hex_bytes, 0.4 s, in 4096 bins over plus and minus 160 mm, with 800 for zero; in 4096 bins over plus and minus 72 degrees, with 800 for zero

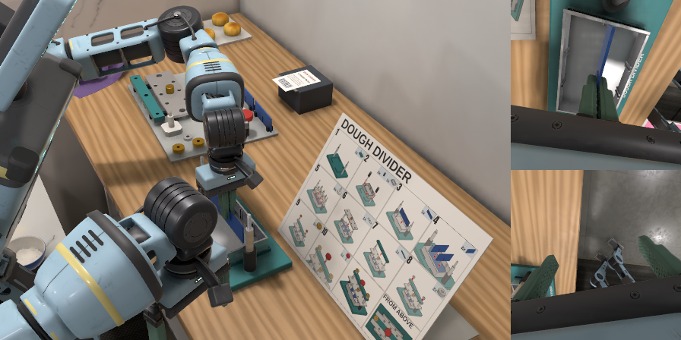R -97 731 593, 0 100 0, -65 0 -76, 110. L -66 875 994, 0 100 0, -88 0 -48, 2. Base. Camera 1789, -1 61 79, 100 1 0

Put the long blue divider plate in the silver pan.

8008008008008008000007F47FB833800800800FFF800800800
